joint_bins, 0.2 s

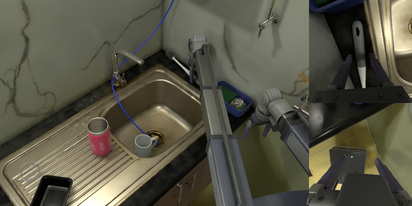R joints -5 2 5 0 -90 5, 457 -138 840, 0 0 -100, 0 -100 0, 80. L joints -11 206 206 4 -88 32, 853 -8 841, 2 -8 -100, -35 93 -8, 46. Torso joints 589. Camera -231 481 1921, 66 -17 -74, -23 -97 2

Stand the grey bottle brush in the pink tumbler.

128 128 128 128 128 128 255 128 128 128 128 128 128 146 128
